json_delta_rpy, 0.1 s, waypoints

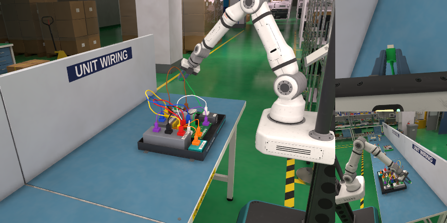R 653 -203 202, 62 -18 -77, -72 -51 -46, 18. Base. Camera 64 1320 636, 38 -85 -37, -92 -40 -4

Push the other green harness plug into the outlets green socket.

{"arm": {"position": {"x": -11.6, "y": 64.8, "z": 51.8}, "rotation": {"roll": 22.6, "pitch": 7.2, "yaw": -2.7}, "grip": 0.00}, "base": {"forward": -0.1, "left": 0.0, "turn_left": 0.0}}
